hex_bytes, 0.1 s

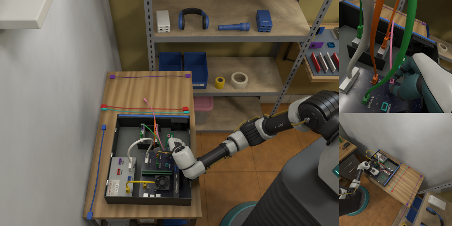R -11 1165 629, -29 96 4, 7 -2 100, 0, tips 14 37 124, 16 59 126, 7 45 64, -10 43 57, -22 42 52. Base. Camera 1215, 0 81 59, 100 0 0

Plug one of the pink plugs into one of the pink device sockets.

7F1808812800800800FFF7F48047FC80A7F57F4800800800800800800800800800800800800
